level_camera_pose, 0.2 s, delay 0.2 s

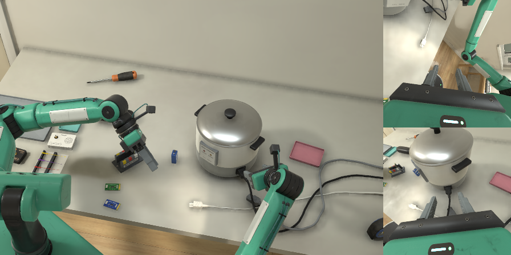R 218 1359 1048, -30 64 71, 92 0 39, 55. L -102 1293 1019, 57 64 -52, 3 -65 -76, 45. Base. Camera 1511, 1 74 67, 100 -1 0
R555840512470564571592500539055 L475823505557564448503435424045 B500500500

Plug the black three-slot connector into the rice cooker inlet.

R555839512470564570592500539055 L474823505
